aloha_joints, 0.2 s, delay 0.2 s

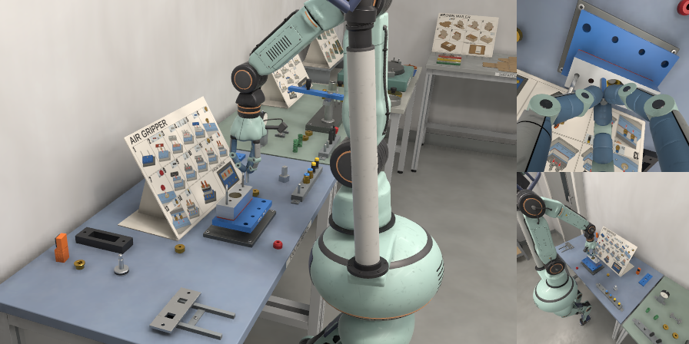R joints 6 -10 136 0 45 -89, 273 -31 168, 0 -2 -100, 12 99 -2, 3, tips 0 -9 146, 9 5 146, -8 4 147. Torso joints 272. Base. Camera -201 1256 768, 30 -86 -41, -94 -34 3
[0.097, -0.172, 2.374, -0.004, 0.794, -1.547, 0.02, 0.000, -0.009, 0.146, 0.009, 0.005, 0.146, -0.008, 0.004, 0.147, 0.272, 0.000, 0.000, 0.000]

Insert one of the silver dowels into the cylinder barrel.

[-0.099, -0.085, 2.332, -0.023, 0.744, -1.446, 0.00, 0.000, 0.001, 0.141, -0.004, -0.003, 0.138, 0.005, -0.003, 0.138, 0.272, 0.000, 0.000, 0.000]
